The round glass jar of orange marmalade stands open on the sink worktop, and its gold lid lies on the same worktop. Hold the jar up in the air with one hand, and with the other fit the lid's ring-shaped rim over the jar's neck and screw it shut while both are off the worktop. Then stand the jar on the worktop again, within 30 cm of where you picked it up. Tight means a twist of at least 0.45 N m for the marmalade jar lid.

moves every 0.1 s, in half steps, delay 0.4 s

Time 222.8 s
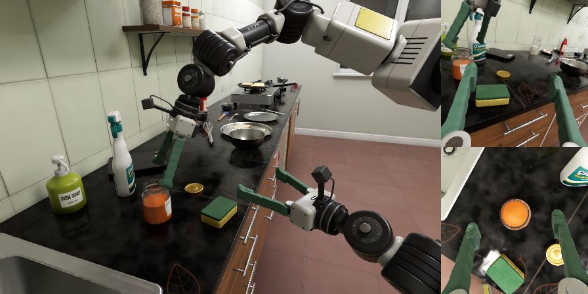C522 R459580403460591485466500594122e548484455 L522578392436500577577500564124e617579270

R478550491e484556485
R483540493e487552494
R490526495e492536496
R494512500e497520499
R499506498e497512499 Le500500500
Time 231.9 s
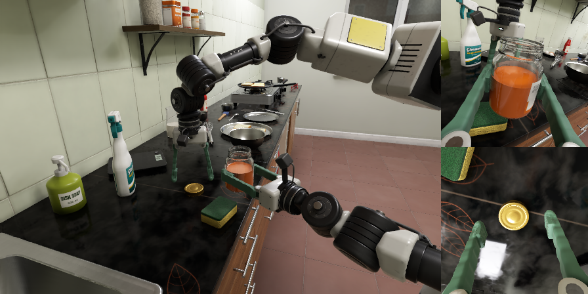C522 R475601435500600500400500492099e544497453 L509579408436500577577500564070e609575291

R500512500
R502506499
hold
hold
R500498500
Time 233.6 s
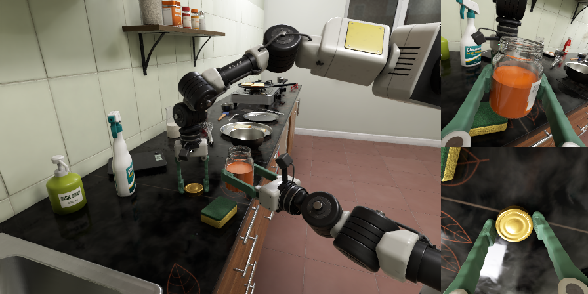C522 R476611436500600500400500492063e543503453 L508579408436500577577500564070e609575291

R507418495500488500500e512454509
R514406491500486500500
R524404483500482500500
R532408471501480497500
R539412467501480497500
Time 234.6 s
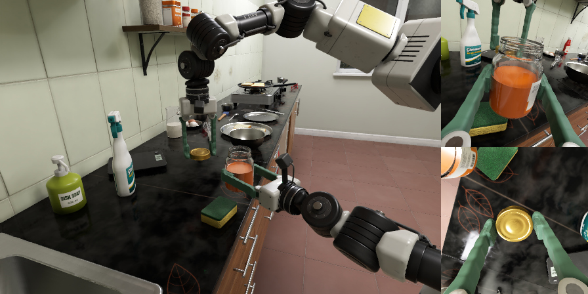C522 R484574429499600500405499469062e550479456 L508579408436500577577500564070e609575291

R564484443499480498500
R559504447499482498500
R550512456499486498500
R538508465499490498500e499504504
R527506475497492499500
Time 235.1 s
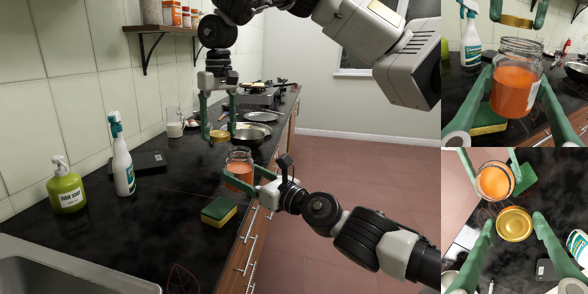C522 R498558417499600500413500451062e558466458 L508579408436500577577500564070e609575291

R517504488
R507500495500498500500
hold
hold
R502508499
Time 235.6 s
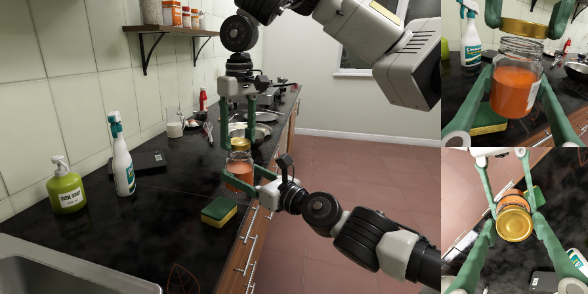C522 R510560406500600500420500440062e559465459 L508579408436500577577500564070e608575291

R504516499
R502514499
R500508500
R498506501
R499506503
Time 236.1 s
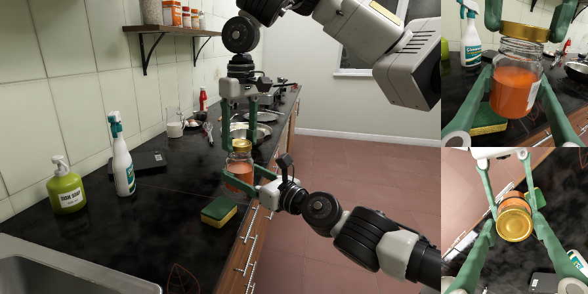C522 R511561405500600500420500440062e559465459 L508579408436500577577500564070e608575291

R501508502
R502510499
hold
hold
R500504500
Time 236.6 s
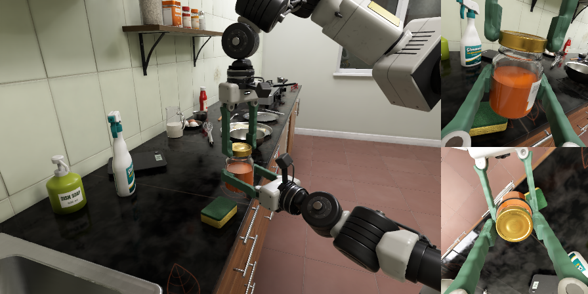C522 R511564405500600500420500440062e558466459 L508579408436500577577500564070e608575291

hold
R500504500500504500500
R500504500500528500500
R502506499500554500500
R502506499500574500500e491518510
R500506500500588500500
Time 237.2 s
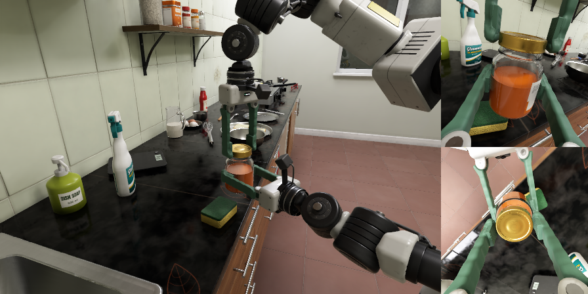C522 R511564405500600500420500440062e558467459 L508579408436500577577500564070e609575291

R500506500500596500500
R500506500501596502500e493520509
R500506500501596502500
R500506500498596501500
R500506500498596501500e493518509
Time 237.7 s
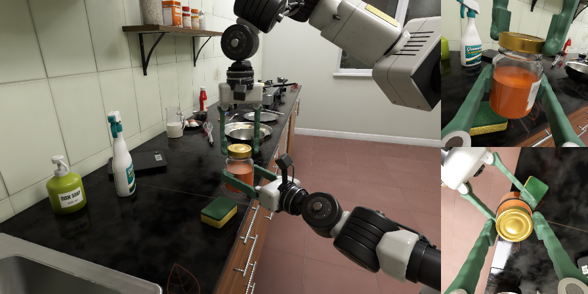C522 R511564405500600500401501490062e556469460 L508579408436500577577500564070e609574291

R500506500501596502500
R500506500500596500500
R500506500500596500500e491520505
R500506500500596500500
R500508500500596500500
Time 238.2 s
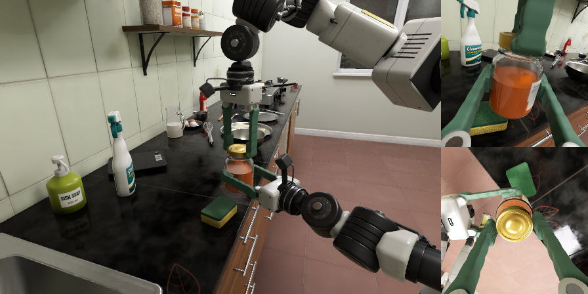C522 R511564405500600500431500573062e555473461 L508579408436500577577500564070e609575291

R500506500500596500500
R500506500500596500500
R500506500500596500500
R500506500500596500500
R500506500500596500500
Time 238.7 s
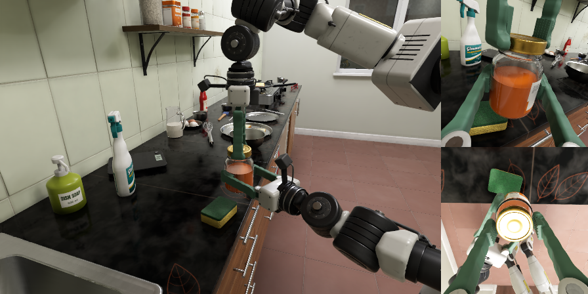C522 R511565405500600500525500597062e553476462 L508579408436501577577500564070e609574291

R500506500500594500500
R500506500500594500500
R501506502500596500500e501500502
R501506502500596500500
R500506500500596500500
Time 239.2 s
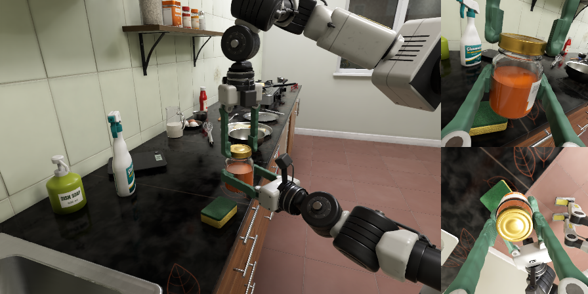C522 R511565405500600500592500540062e552478462 L508579408436501577577500564070e609574291

R500508500500594500500e500502500
R500506500500584500500e506488498
R502506499500570500500e511474496
R502504499500552500500e513470495
R502506499500536500500e509480497
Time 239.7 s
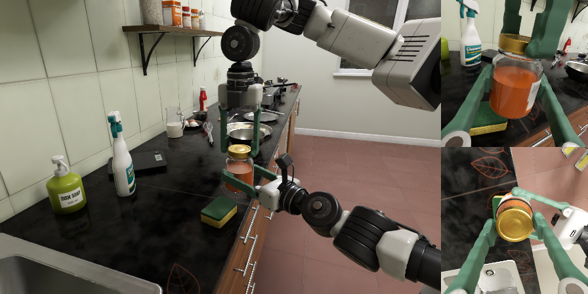C522 R511565405500600500588500452062e552478462 L508579408436501577577500564070e609574291

R501506502500520500500
hold
hold
hold
L499494498501490502540
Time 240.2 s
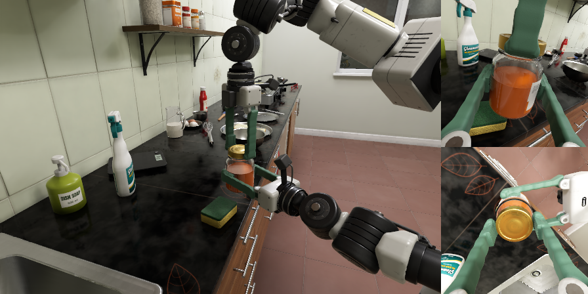C522 R511565405500600500556500417062e555472461 L509579408439500579579499561070e608574290

L499496498501490502540
L497496499501490502540
L497496499501490502540
R501506502 L500494500501492502540
L502500499500492500540
L502510499497494499540
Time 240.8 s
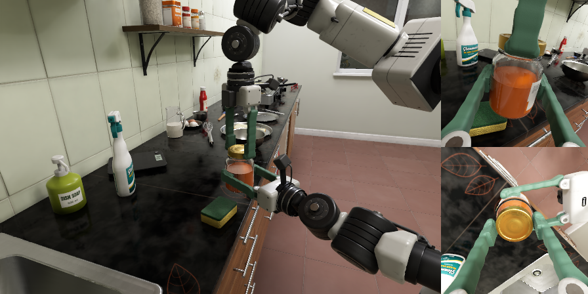C522 R511565405500600500556500417062e555472461 L509579408439500579579500561070e608573290

L500508500497496499527
L500504500500498500500
hold
hold
hold
